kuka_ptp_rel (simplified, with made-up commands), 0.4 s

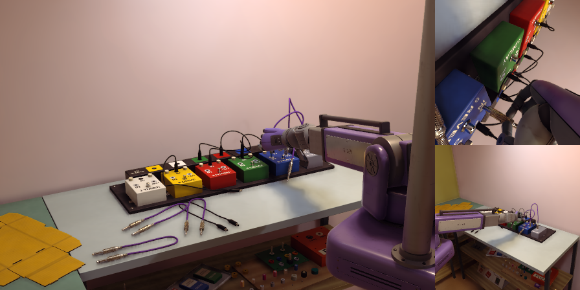R joints 35 77 95 71 -21 -159, 702 -403 106, 56 -76 -34, 78 62 -10, 0, tips 17 37 104, 19 57 103, 7 32 70, -8 29 64, -17 31 56. Torso joints 650. Base. Camera -401 1165 797, 61 -71 -34, -76 -65 -2

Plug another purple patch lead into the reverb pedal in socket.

PTP_REL {A1 0.00, A2 -1.29, A3 4.1, A4 3.30, A5 0.39, A6 -3.52}
GRIP(0.5)
SET_thumb({thumb_x 0.0, thumb_y 1.2, thumb_z -1.2})
SET_index({index_x 0.1, index_y -1.2, index_z -0.7})
